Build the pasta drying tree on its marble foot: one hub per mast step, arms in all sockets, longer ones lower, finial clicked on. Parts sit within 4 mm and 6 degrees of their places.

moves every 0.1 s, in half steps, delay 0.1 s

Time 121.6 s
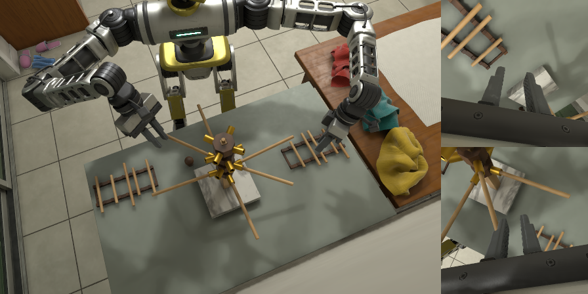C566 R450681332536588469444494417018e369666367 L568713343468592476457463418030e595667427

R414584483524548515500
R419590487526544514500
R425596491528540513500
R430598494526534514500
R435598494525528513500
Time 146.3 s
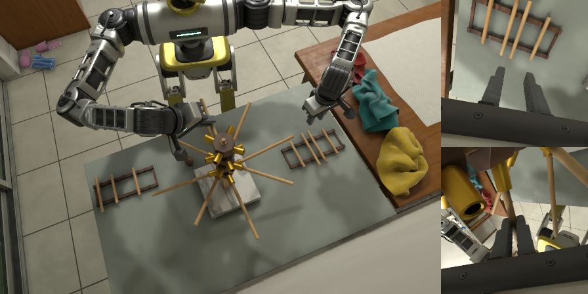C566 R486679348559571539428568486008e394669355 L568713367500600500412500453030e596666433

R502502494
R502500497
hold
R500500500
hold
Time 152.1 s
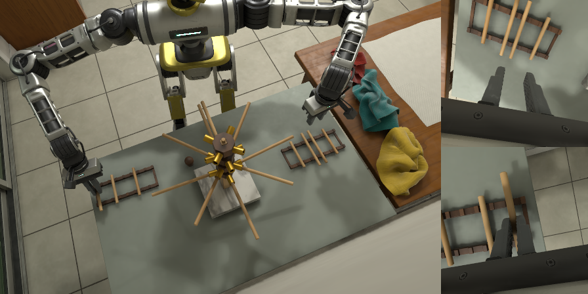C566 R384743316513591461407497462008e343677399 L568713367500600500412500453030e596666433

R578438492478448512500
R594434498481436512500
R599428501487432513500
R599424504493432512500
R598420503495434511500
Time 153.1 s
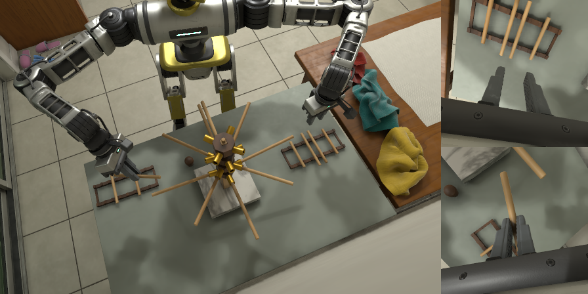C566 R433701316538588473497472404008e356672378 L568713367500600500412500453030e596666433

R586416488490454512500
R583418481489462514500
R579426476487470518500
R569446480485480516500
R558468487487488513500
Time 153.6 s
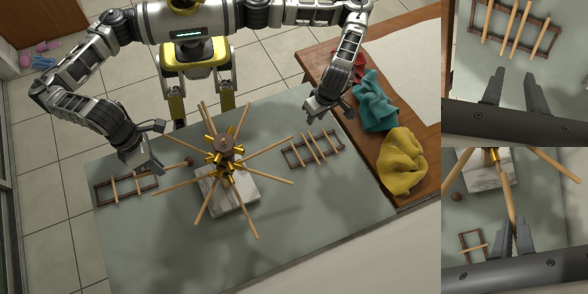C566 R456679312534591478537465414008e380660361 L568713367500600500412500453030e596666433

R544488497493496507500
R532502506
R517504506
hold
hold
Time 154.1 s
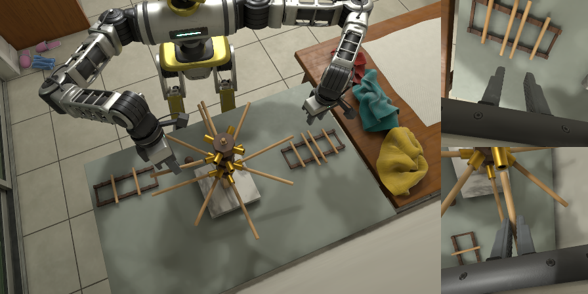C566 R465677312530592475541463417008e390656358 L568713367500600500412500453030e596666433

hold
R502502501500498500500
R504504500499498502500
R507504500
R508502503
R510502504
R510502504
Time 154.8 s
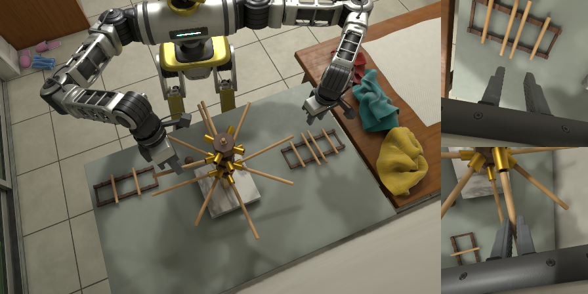C566 R466678312530592475542463417008e391656357 L568713367500600500412500453030e596666433

R510502504
R511502505
R511504505
R511504505
R511506505
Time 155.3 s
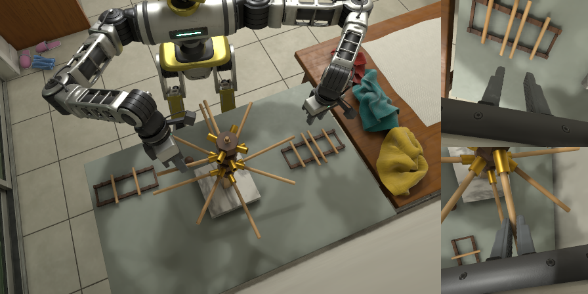C566 R469678313530592474542463417008e393656357 L568713367500600500412500453030e596666433

R511508505
R500502500500500500500
R497502498
hold
R500502500
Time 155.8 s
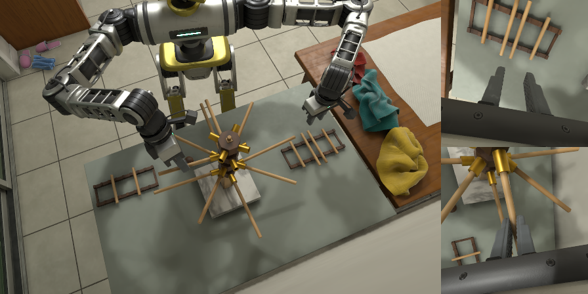C566 R470678314531591474541463417008e393656357 L568713367500600500412500453030e596666433

R500502500501500503500
hold
hold
hold
R500502500500500504500
R502500501497500508500
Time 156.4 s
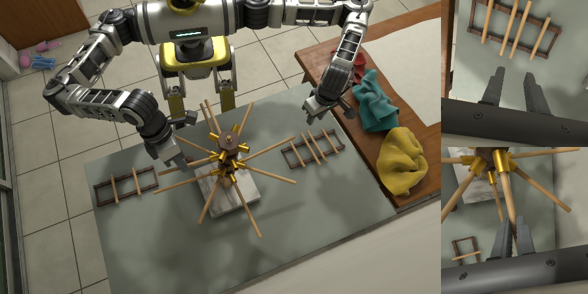C566 R469678314530592475541463417008e393656357 L568713367500600500412500453030e596666433

R504500500497500508500
R504500500498500506500
R508504503
R511506505
R513506506
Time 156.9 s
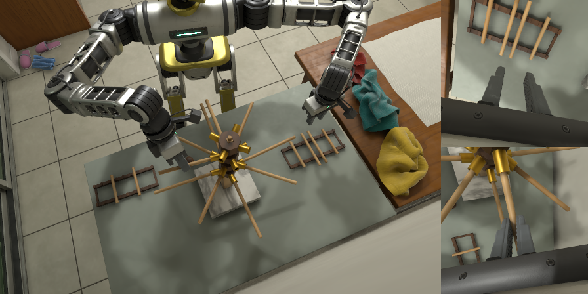C566 R470677314526593473542464417008e395654357 L568713367500600500412500453030e596666433

R516508505499498502500
R498502499
hold
R500502500
hold
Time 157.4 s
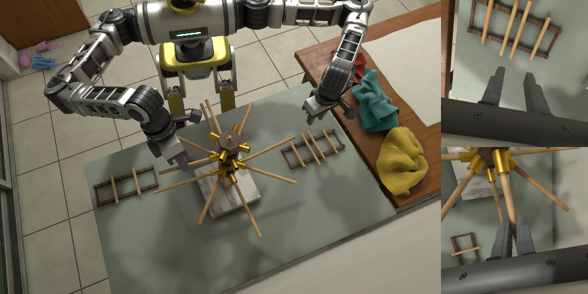C566 R470677314526593472543463418008e395654357 L568713367500600500412500453030e596666433

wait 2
R503504502
R508506503
R511506505
R515506507
R517508506
R503500499500500500500
R500502500
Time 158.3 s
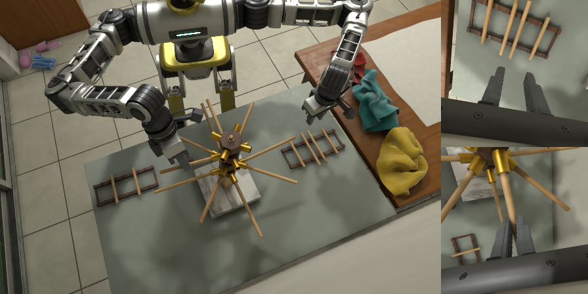C566 R471677314526592472542463417008e396654357 L568713367500600500412500453030e596666433

R498502499
R498500499500500500500
R498498499
hold
hold
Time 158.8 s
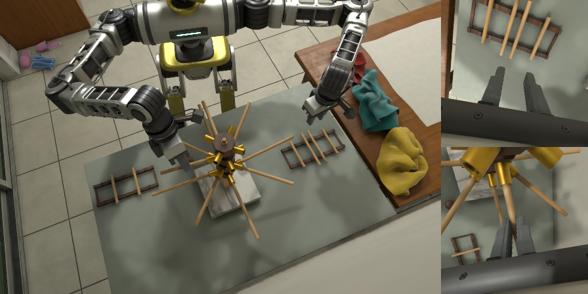C566 R471678314525593472543463417008e396654357 L568713367500600500412500453030e596666433

R502502501501498498500
R505504503
R508506503501500498500
R510506504501500498500
R510506504
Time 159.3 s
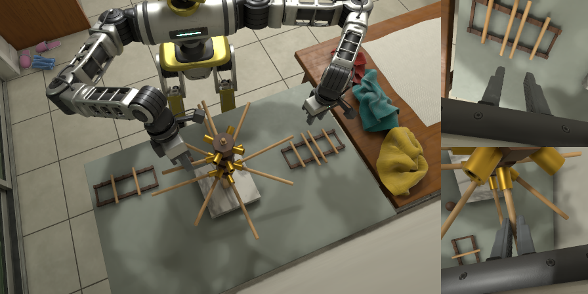C566 R472678314527592473543463417008e396654356 L568713367500600500412500453030e596666433

R508504503501500498500
R506502502
hold
hold
R500502500500500500521
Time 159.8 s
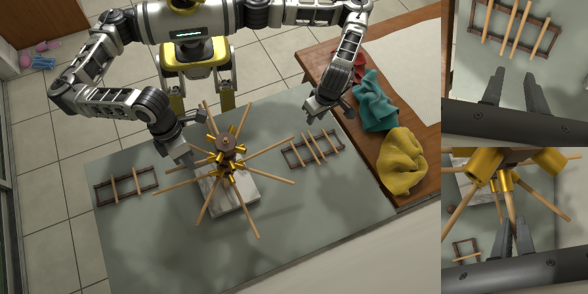C566 R474679315528592473543464417008e397655356 L568713367500600500412500453030e596666433

hold
hold
hold
hold
R496490502 L498506492496504500500
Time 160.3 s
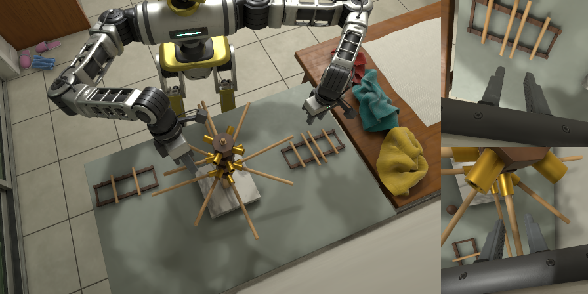C566 R474679315528592473543464417029e397655356 L568713367500600500412500453030e596666433

R493474507 L494516480488508500500
R488456511 L502538478491510499500
R483446513 L521566482496508500489
R477436507 L539582487503504499500
R472426496 L552586493510502499500
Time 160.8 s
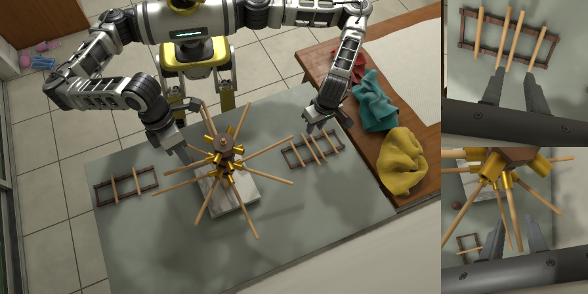C566 R470669317528592473543463417029e396651357 L571724362500600495409498459019e596668433

R473434490 L543574492510504499500
R482454491 L526550488504506500500
R490474494 L512526489500506500500
L503510495
hold
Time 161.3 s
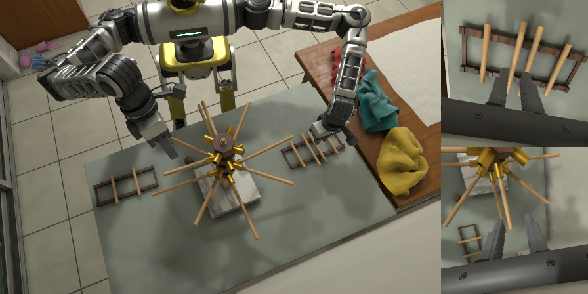C566 R465656315528592474543464417029e396644359 L578739360500600500407500463019e595671429

hold
L500502500
L500520500
L501540503
L501550503
L500550500
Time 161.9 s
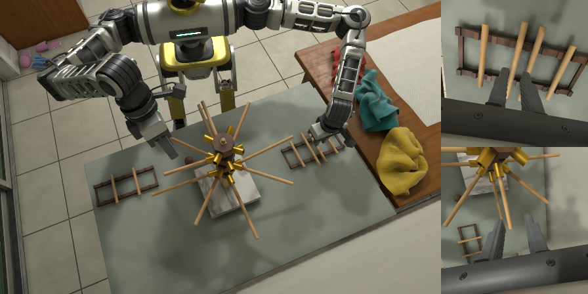C566 R465656315528592473543464417029e396643359 L579743360500600500407500463019e595672428

L498540499
L500526500
L500512500
L500504500
hold
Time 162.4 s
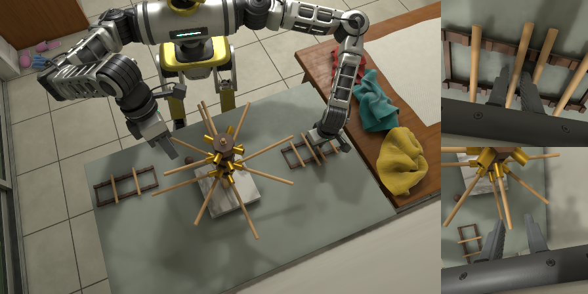C566 R465656315528592473543464417029e396643359 L578753360500600500407500463019e594674426

L500500500500498500481
hold
hold
hold
hold
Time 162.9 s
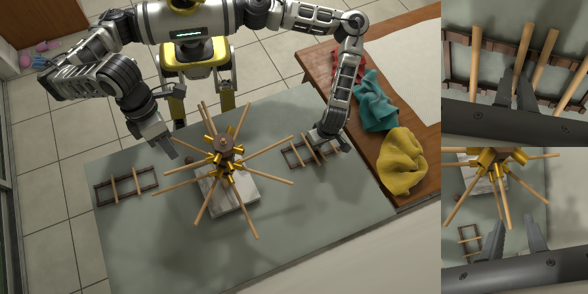C566 R465656315528592473543464417029e396643359 L579753360500600500407500462009e594674426

hold
L500480500
L498460499
L499442490499502497500e502482501
L498426480500504493500e499480487
L489410465500504493500e495478473
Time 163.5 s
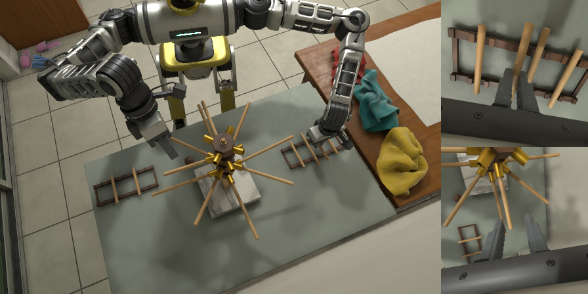C566 R465656315528592473543464417029e396643359 L578745359501600499407501463009e595672427

L482398453500504493500
L478394446497502493500
L470396443496502495500
L462400440494502501500
L455404436491500506500
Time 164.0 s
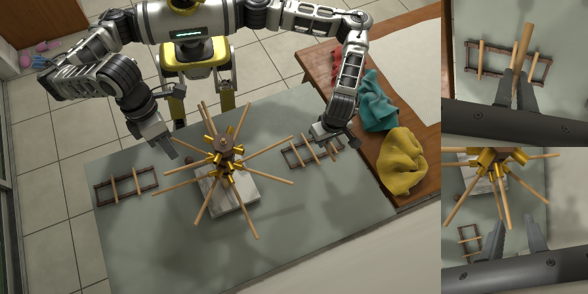C566 R465656315527592473543464417029e396643359 L573717346507600497406506466009e592666416

L445410434487498513500e473468450
L436416433486498519500e471466453
L428422431482498524500
L420428428479498529500
L412438426477498537500
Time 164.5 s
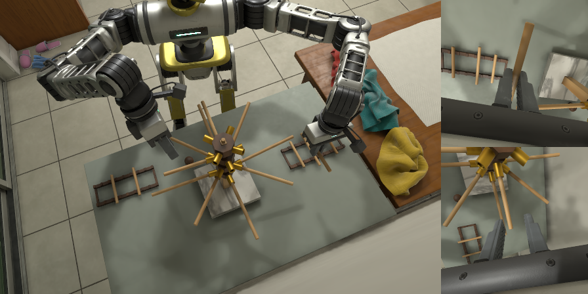C566 R465656315528592473543463417029e396643359 L557693328493599485407488465009e584658402

L405448426474496545500
L399458424471498550500
L394466421466500554500e485524479
L392476420465502556500
L395484422466506557500
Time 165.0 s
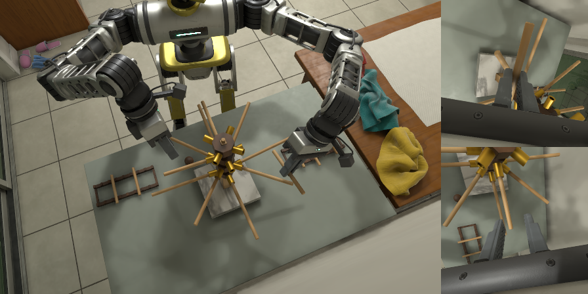C566 R465656315527592473543463417029e396643359 L533680309459584464420448471009e577660392

L410490429471514550500
L427496440475518539500
L446500461484518525500
L465504485493516512500
L480504509497510505500
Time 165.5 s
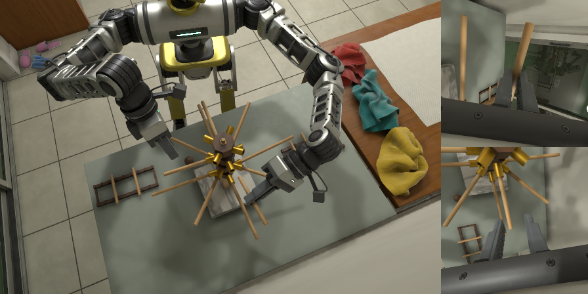C566 R465656315528592473543464417029e396643359 L508676290423545455451413498009e566672382

L488506523
L494506517
hold
hold
hold
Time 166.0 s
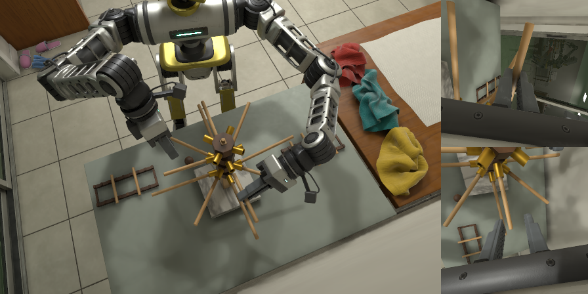C566 R465656315528592473543463417029e396643359 L504677292420542458453412501009e566675382

L501500503
L500500504
L498500506e508492505
L499502509e510494506
L498500511
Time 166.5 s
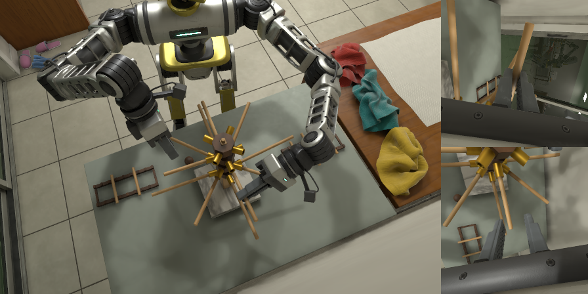C566 R465656315528592473543464417029e396643359 L504677293420543458453412501009e567674383

L496502510
L496502510
L496502510
L496502510
L495504508
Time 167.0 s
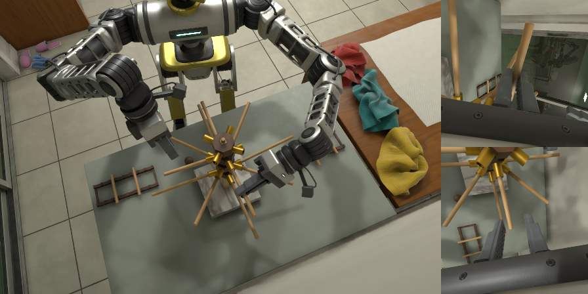C566 R465656315528592473543464417029e396643359 L503678296420542458453412501009e569675385

L496504510
L496502510
L497502508
L497502508
L496502510
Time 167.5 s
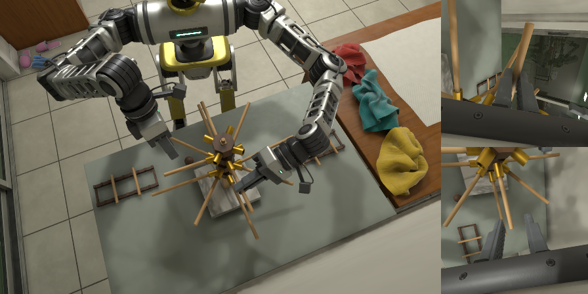C566 R465656315528592473543464417029e396643359 L502678298420542458453412501009e571675386

L496500510
L496502510
L497502508
L497502508
hold
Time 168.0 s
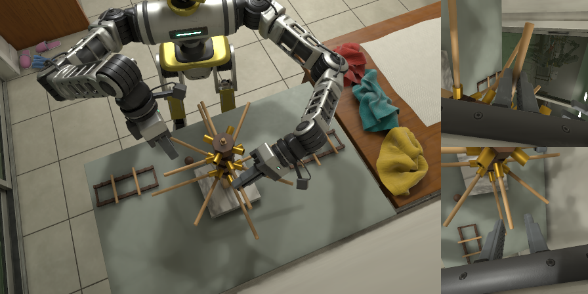C566 R465656315528592473543464417029e396643359 L501679301420542458453412501009e572676388

hold
hold
L500500500500500500521
hold
hold
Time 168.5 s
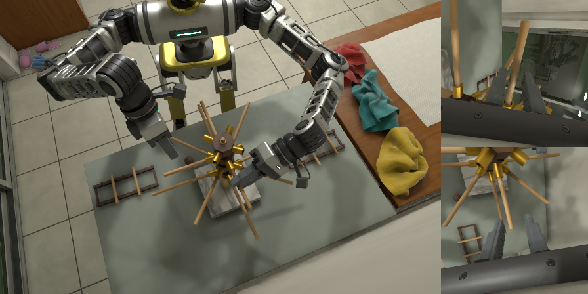C566 R465656315528592473543464417029e396643359 L501679301420542458453412501030e573676388

hold
L507494504
L523486512
L541480521501500498500
L557476526502500497500
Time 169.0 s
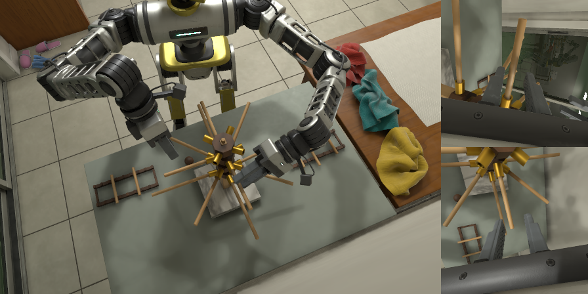C566 R465656315528592473543464417029e396643359 L504677303420543458453412501030e574676389

L575482531508500491500e530476528
L594498538519500481500e531466534
L607524548527500472489e527468531
L606548557533502466500e525476532
L600568563535502463500
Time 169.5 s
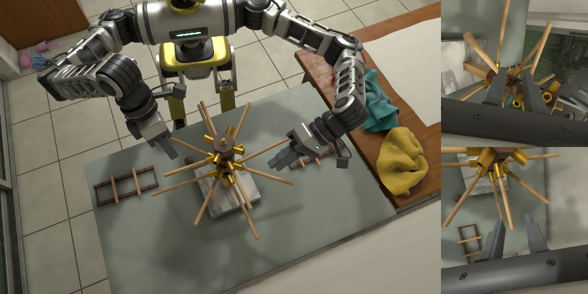C566 R465656315528592473543463417029e396643359 L526676313427558464441420490025e582670398

L590580567535502463500
L583590567537502464500
L579596566537504464500
L574598566536504466500
L570600565535504467500e509506515
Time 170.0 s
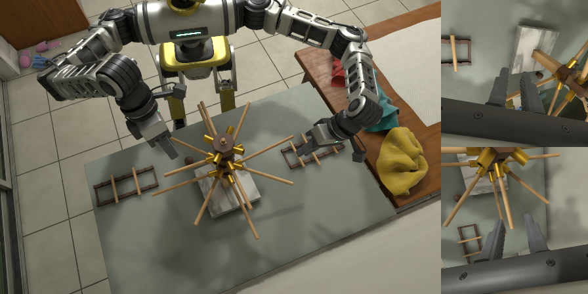C566 R465656315528592473543463417029e396643359 L550698331451586490419450470019e587669406

L565602562535504467500
L564602557534504469500
L559600553533504474500
L551592546531504477500
L540576535525504483500
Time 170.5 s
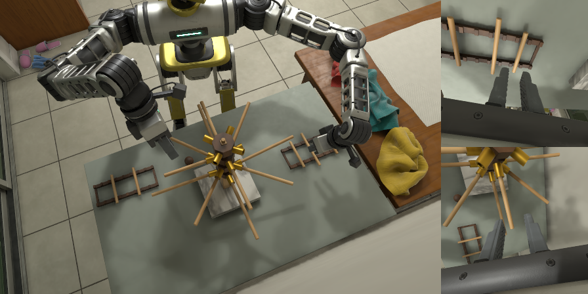C566 R465656315528592473543464417029e396644359 L569729349479595524408489462019e588673408

L524554525516502489500
L511530512509500494500
L504512505
hold
hold
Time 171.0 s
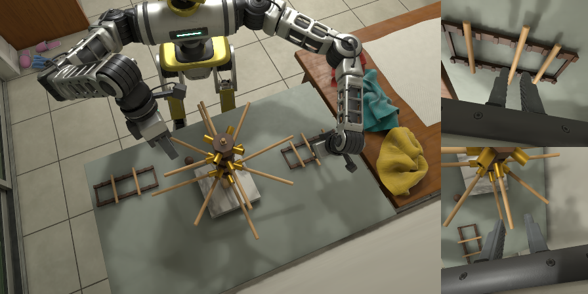C566 R465656315528592473543463417029e396644359 L574739353486593535407500463019e586677405

hold
L494518506
L491538514497502501500
L492548516
L492546516e503506507
L493536515e502502504
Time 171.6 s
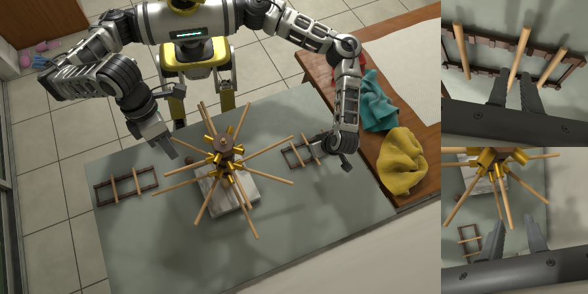C566 R465656315528592473543464417029e396644359 L573746356486593534407500464019e587680407

L496524510e501506506
hold
hold
L500500500
L500500500500500500481
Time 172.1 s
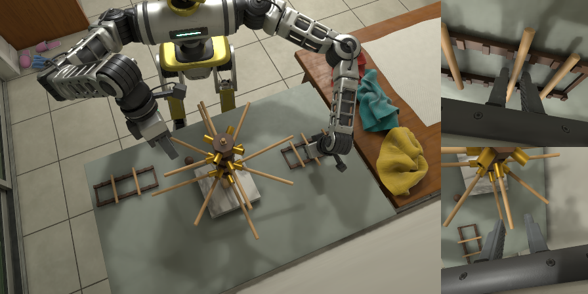C566 R465656315528592473543463417029e396643359 L572752358486593534407500464019e587680408

hold
hold
hold
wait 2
L500482500
L498460499500498500500
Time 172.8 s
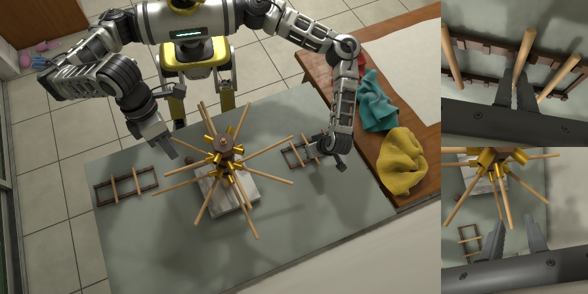C566 R465656315528592473543464417029e396643359 L572752358486593534407500464009e587680408

L494442491494490498500
L487432480488482497500
L475420458483466494500
L464412437478450491500
L458410424475438491500
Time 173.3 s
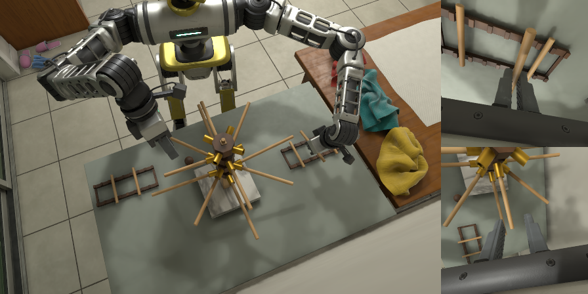C566 R465656315528592473543464417029e396643359 L569735353485596524414499450009e589675411

L457412418475432491500e491468477
L455410422475432491500
L451408431470432491500
L448408448465434492500
L443406466461440494500
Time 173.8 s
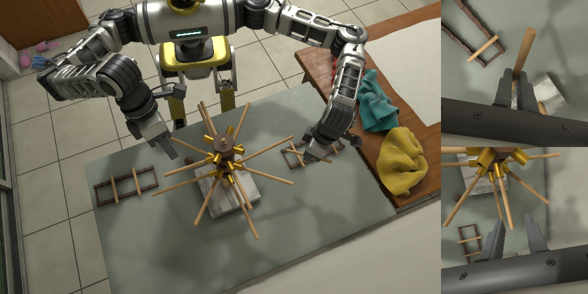C566 R465656315528592473543464417029e396643359 L556710332490599490458487410009e587667405

L435404490456448498500
L431406511453454503500
L431416530451464510500e507476519
L433430538454474513500e509478523
L441450534463484514500e504488512
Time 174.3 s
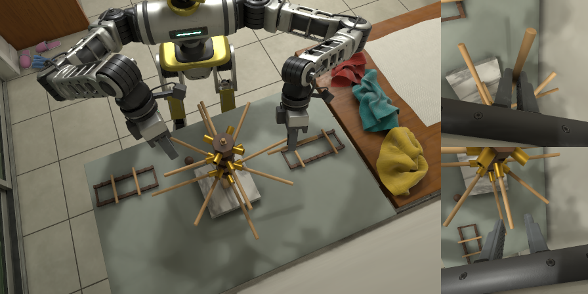C566 R465656315528592474543464417029e396643359 L539684331504585448502448415009e587660406

L450470523475492513500
L461490506489496507500
L468502494
L481506493
hold
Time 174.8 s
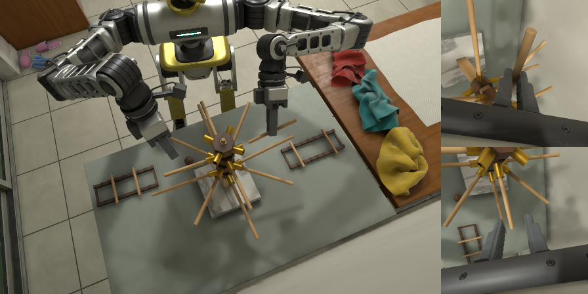C566 R465656315528592473543464417029e396643359 L526677336503573431513432428009e586658405

hold
hold
hold
L497500501498498499500
L496500500498496499500
L492502497500496500500
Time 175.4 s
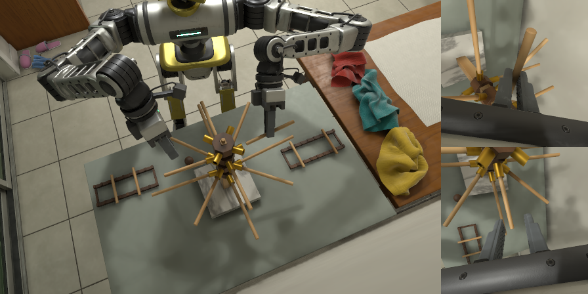C566 R465656315528592473543464417029e396644359 L525677335503573431514432428009e585658404

L490502496
L490502496
L490502496
L490504496
L490504496
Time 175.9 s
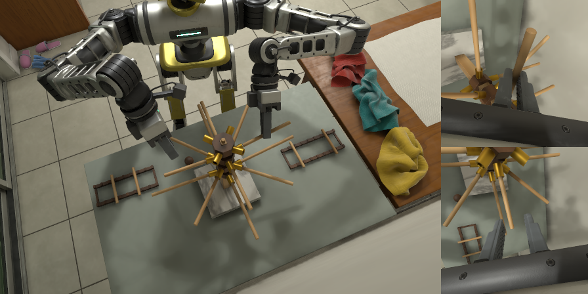C566 R465656315528592473543464417029e396644359 L522678334504573431515432429009e583657401

L490502496
L490500496
L490502496
L490502496
L490502496
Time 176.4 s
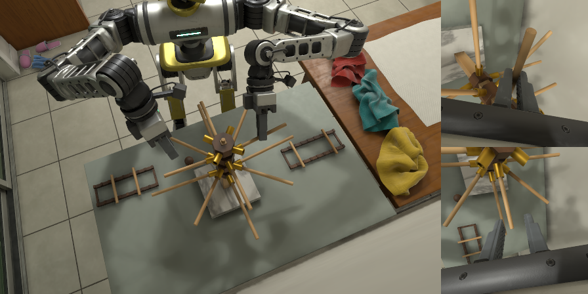C566 R465656315528592473543464417029e396644359 L520678333505573431515432429009e581657398

L490502496
L490502496
L490502496
L490502496
L493502496
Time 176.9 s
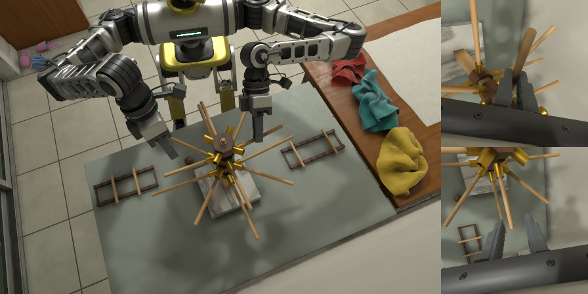C566 R465656315528592473543464417029e396644359 L517679332504573431515432429009e580657396

L497500498
hold
hold
L500500500500500500521
hold
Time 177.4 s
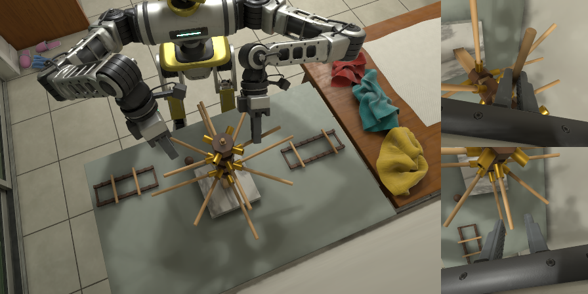C566 R465656315528592473543464417029e396644359 L516679332504573431515432429009e579657395

hold
hold
R494506501501504498500 L498492506
R483516504500512496500 L498480518
R466534505503522492500 L500468531
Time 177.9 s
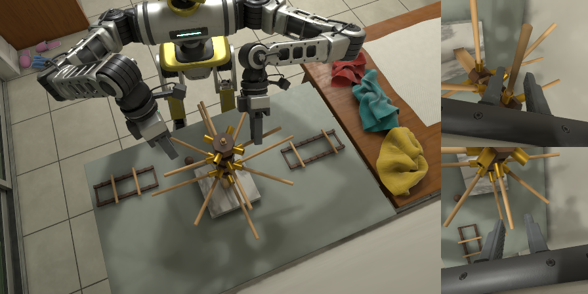C566 R465656315528592473542464417029e396644359 L516679332505573432515432428030e579657395

R451552507506534487500 L502460539
R435568509509546482489 L519456545
R424580511509552478500 L549458550
R420586511510556476500 L578462549
R418588510513558475500 L595468544e554512598
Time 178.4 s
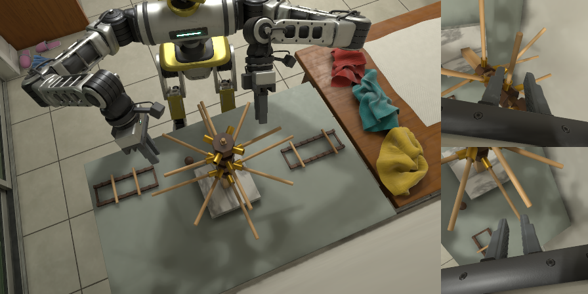C566 R450672317530590468505465406018e376656364 L521668343504573431515431429030e583653402

R418588510512556474500 L606474538e549520606
R418588510509556475500 L608478535e540528606
R420588511508554476500 L609482533
R420590511507552478500 L611486530
R418592510506552480500 L608486528
